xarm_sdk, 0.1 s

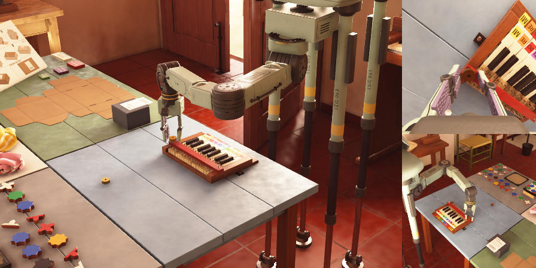R 493 -308 65, 0 -1 -100, -48 88 -1, 37. Base. Camera 1759 1063 999, -64 -62 -45, -68 73 -3
arm.set_servo_cartesian([492.7, -307.7, 64.7, -179.7, -0.2, -151.1])
arm.set_gripper_position(261)
base.move(0.0, 0.0, 0.0)

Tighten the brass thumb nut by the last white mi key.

arm.set_servo_cartesian([492.6, -307.7, 64.5, -179.7, -0.2, -137.7])
arm.set_gripper_position(0)
base.move(-0.2, -0.1, 0.0)
